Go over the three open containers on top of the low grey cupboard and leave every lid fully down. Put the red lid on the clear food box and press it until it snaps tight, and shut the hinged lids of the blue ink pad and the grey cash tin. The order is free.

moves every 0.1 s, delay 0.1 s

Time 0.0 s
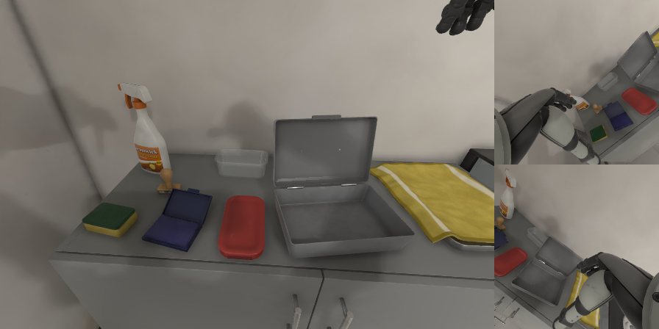C532 R549499303500600500505500600080t513490603i518589604m503590605r489590602l476588586e611499259 L446487303500600500495500400081t513510603i518411604m503411605r489410602l476412586e390498265

hold
R500501501t500503501i500497501m500496500r500496500l500497501
R500502504t500507501i500493501m500493500r500493500l500495503
R500506513499499500500t500510501i500490501m500490500r500490500l500493504
R499512526498498500500t500511500i500489500m500489500r500490500l500494503
R499518539497498500500t500511500i500490500m500489500r500489500l501494503
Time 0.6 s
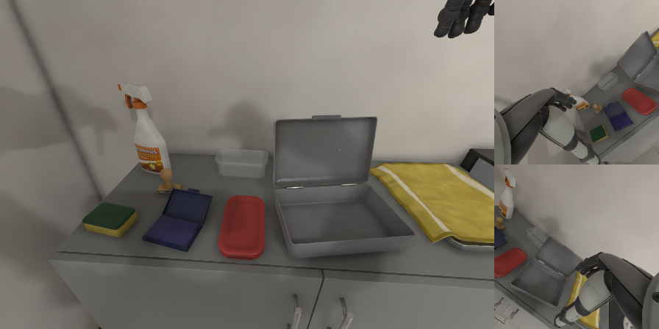C532 R549500307500600499504501600070t513498605i518580606m503581605r490581602l476582589e610501262 L446487303500600500495500400081t513510603i518411604m503411605r489410602l476412586e390498265

R499522548496497500500t500511500i500490500m500489500r500489500l501493502
R499524552496497500500t500511500i500495500m500496500r500494500l500492502
R499525553496497500500t500502500i500501500r500499500l500499500e486509521
R498525554496497500500t500501500i500499500m500498500r500499500l499501499
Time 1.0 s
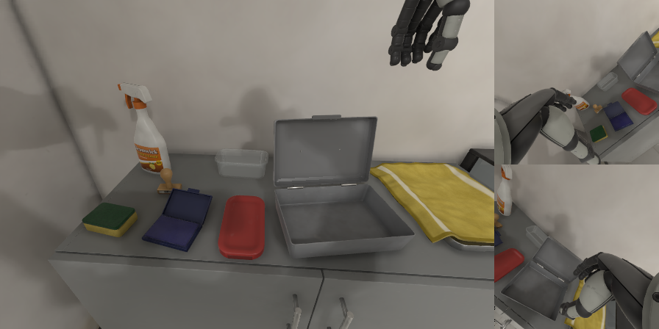C532 R548510327500600493500507600047t513511605i518570606m503571605r490570602l477571593e605505271 L446487303500600500495500400081t513510603i518411604m503411605r489410602l476412586e390498264

R498525554496497500500t500509499i500494500m500496500l499500499
R498526554496497500500t501521496i500487499m500493499r500498500l499499499
R499526554497497500500t500499500i500499500m500499500l500502499
R499525553497497500500l500499499
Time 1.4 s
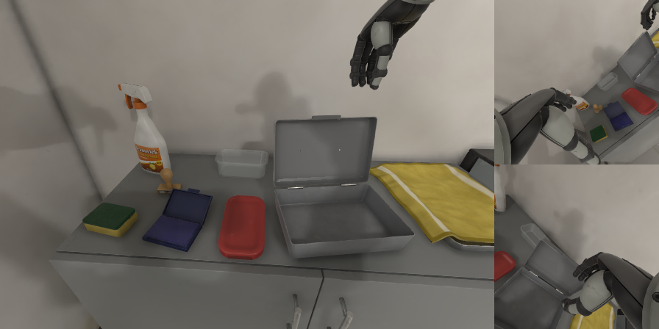C532 R547521350501599486496514599029t513522603i518563605m503566605r490569602l477568593e594510282 L446487303500600500495500400081t513510603i518411604m503411605r489410602l476412586e390498264

R499524553497497500500l499502498
R498522549497497500500
R498519542497497500500l499503498
R499513529t500499500
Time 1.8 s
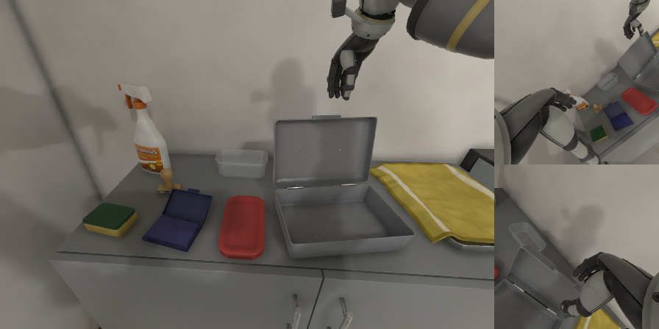C532 R546531372501598480491520598044t513511604i518568606m503568605r490569602l477569592e576512292 L446487303500600500495500400081t513510603i518411604m503411605r489410602l476412586e390498264

R499507515
R500502506
hold
hold
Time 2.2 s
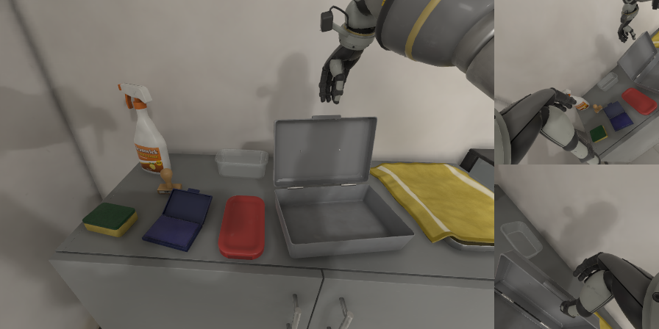C532 R546534378502598480490520597045t513510604i518568606m503568605r490569602l477570592e570512294 L446487303500600500495500400081t513510603i518411604m503411605r489410602l476412586e390498265

hold
hold
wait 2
R501499500 L500500500
hold
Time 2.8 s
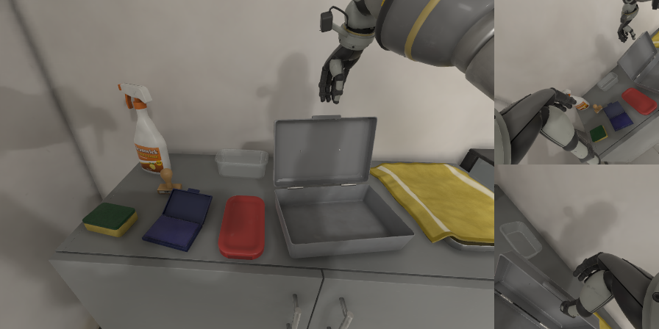C532 R546534378502598480490520597045t513510604i518568606m503568605r490569602l477570592e570512294 L446487303500600500495500400081t513510603i518411604m503411605r489410602l476412586e390498265

hold
R500501500
R500504500
R500510500499500499500
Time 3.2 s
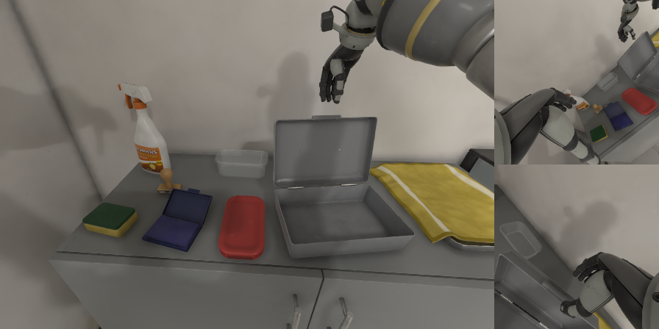C532 R546534378502598480490520597045t513510604i518568606m503568605r490569602l477570592e571513294 L446487303500600500495500400081t513510603i518411604m503411605r489410602l476412586e390498265

R501520499
R500528498
R502528495502499500500
R503522491505499501500t500502500i500498500m500498500r500498500l500498500
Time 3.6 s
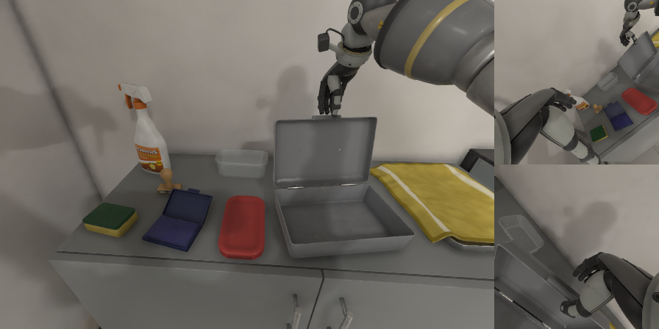C532 R547545376503598481490519598045t513510604i518568606m503568605r490569602l477570592e577518293 L446487303500600500495500400081t513510603i518411604m503411605r489410602l476412586e390498264

R506511485510500501500t500503500m500499500r500496500l500497500
R508501480515500501500t501512498i500494499m500497499r500494500l500494500
R508497475517500502500t500502500i500497500m500497500r500498500l500498500
R506496473518500502500t500503500i500500499m500499500r500501500l500496500
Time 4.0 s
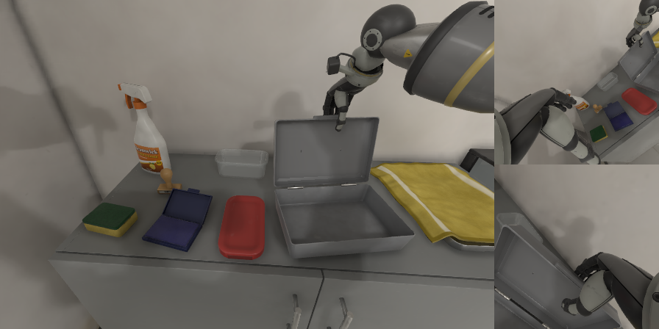C532 R550547370501600500490500599034t513518604i518565605m503566605r490565602l477566592e596523284 L446487303500600500495500400081t513510603i518411604m503411605r489410602l476412586e390498264

R503497475518500502500t500508499i500495499m500498500r500498500l500497500
R501498477518500502500t502522495i500488498m500495499r500497499
R501500479518500502500t503528490i499484497m500492498r500495499
R502500480518499502500t502517494i499489498m500495499r500496499e524509474
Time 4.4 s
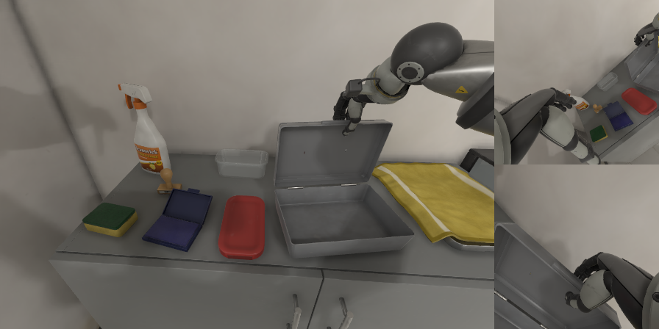C532 R551546360498596527490473596014t514533601i518558604m503561604r490563602l476563592e610528273 L446487303500600500495500400081t513510603i518411604m503411605r489410602l476412586e390498265

R502502478518499502500t498483504i500504501m500500501r500499501l500501500
R502503474518500502500t498477505i501504501r500500501
R502509469516500501500t498476504i501505501m500502501
R503516466513500501500t499491501i500502501
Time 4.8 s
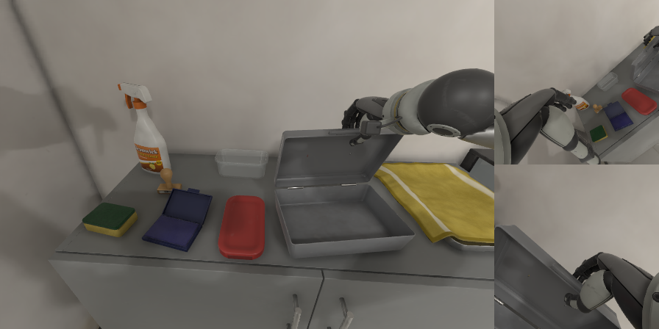C532 R552547350495586551491449585033t513515605i518562605m503561605r490562602l476564592e619534261 L446487303500600500495500400081t513510603i518411604m503411605r489410602l476412586e390498265

R503522466507500501500t500501500
R503524467t500502500i500501500m500502500r500503500l500503500
R502525471501500500500t501500500i500504500m500505500r500506500l500505500
R502526476t500501500i500501500m500502500r500502500l500502500
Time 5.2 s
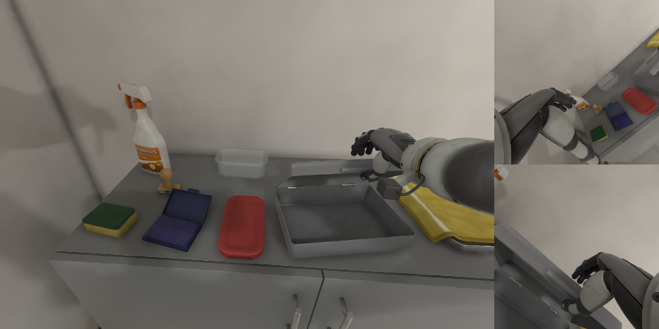C532 R553557336494582557492443582038t512513605i518564606m503564605r490564602l476566592e625539250 L446487303500600500495500400081t513510603i518411604m503411605r489410602l476412586e390498265

R502520485t500498500i500504500m500504500r500504500l501503500
R501512492t500496499i500505499m500505500r500505500l501505500
R499508496t500495499e501508497
R500508496t500496499i500503500l500503500e500518496
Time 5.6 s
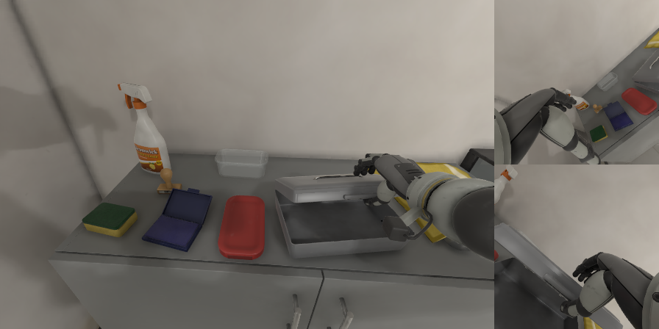C532 R554563332494582557492443581048t512508604i518569605m503569605r490570602l477572592e626542246 L446487303500600500495500400081t513510603i518411604m503411605r489410602l476412586e390498265

R499508496499499500500e498529495
R500508496e495538493
R498508496t501498500i500504500m500504500r500504500l500501500e490547493
R500510496t501498501e485556490
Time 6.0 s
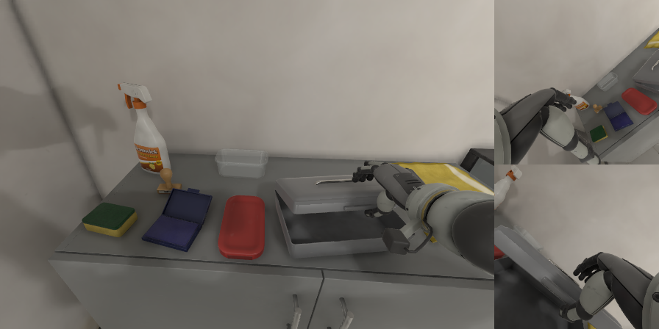C532 R553567330494582556491443582053t512505604i518571606m503571605r490571602l477573592e624558243 L446487303500600500495500400081t513510603i518411604m503411605r489410602l476412586e390498265

R500511496i500503500e479561489
R502512496l500501500e473563487
R503512495t500500501i500502500m500502500r500502500l500502500e463565484
R503513494t500501500e454564482
